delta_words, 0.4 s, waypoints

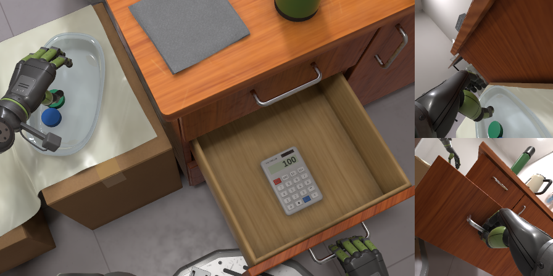R 271 1082 95, -28 76 58, -34 -64 69, 0, tips 14 48 122, 21 53 126, 4 48 124, -12 48 121, -28 59 110. L -309 937 430, 16 89 43, -27 46 -84, 51, tips 16 -16 124, 21 -81 125, 4 -84 125, -12 -84 122, -28 -86 109. Camera 1485, -1 95 31, 100 1 0

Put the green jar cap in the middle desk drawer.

R right 1 up 3 near 3 tipaway 0t505527485i499481491m501494497r500497498l500496499 L left 39 down 36 away 3 tipnear 9 cw 19 tipleft 22 open 6t500506500i500498500m500502500r500499500l500500500
